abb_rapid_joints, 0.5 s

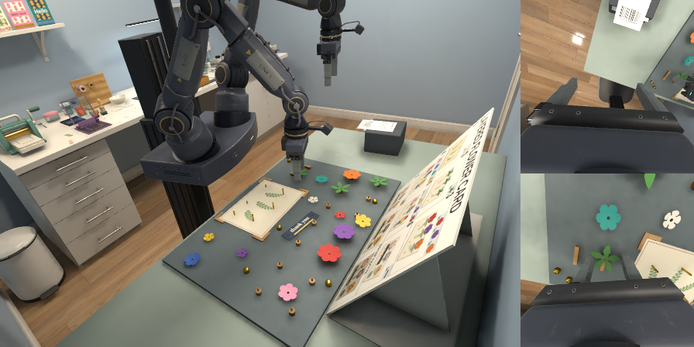R joints -22 38 -17 111 -16 36 16, 428 -153 34, 0 0 -100, 9 -100 0, 50. L joints -22 23 -9 89 -17 73 19, 469 162 228, 0 0 -100, 0 -100 0, 110. Torso joints 503. Base. Camera 653 -888 522, -37 76 -53, 92 36 -13
T_ROB_R: MoveAbsJ [-21.9,38.3,-17.2,110.7,-16.2,36.2,16.1], vmax, fine, tool0;
T_ROB_R: g_MoveTo 49.9;
T_ROB_L: MoveAbsJ [-22.1,23.5,-9.2,89.2,-16.6,73.2,19.1], vmax, fine, tool0;
T_ROB_L: g_MoveTo 110.0;
Set_torso [502.7];
Set_base [0.0,0.0,0.0];

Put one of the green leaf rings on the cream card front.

T_ROB_R: MoveAbsJ [-22.8,33.7,-18.4,111.0,-15.6,40.3,17.5], vmax, fine, tool0;
T_ROB_R: g_MoveTo 47.4;
Set_base [-0.1,0.0,0.0];
